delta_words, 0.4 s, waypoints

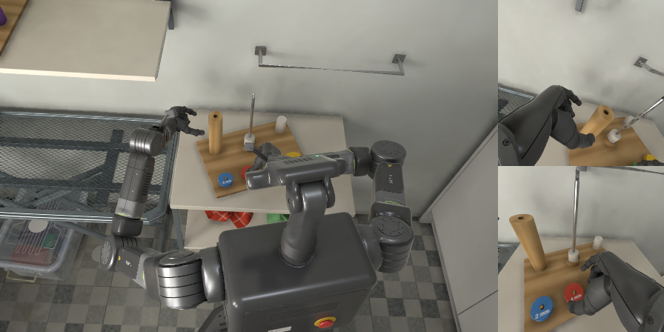R 78 1117 787, -46 87 19, 38 0 93, 46, tips 15 6 124, 15 89 125, 7 44 75, -10 40 66, -21 39 60. L -104 1034 870, 76 57 30, 36 0 -93, 43, tips 15 -7 124, 15 -87 126, 6 -44 74, -10 -40 66, -22 -39 59. Base. Camera 1217, 5 82 57, 100 -6 0

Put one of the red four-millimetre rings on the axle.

R left 4 down 38 away 3 tipaway 0 close 8t500503500i500495500m500500499r500500499l500499500 L right 0 tipaway 0t500500500i500500500m500501500r500500499l500500500 B500500500
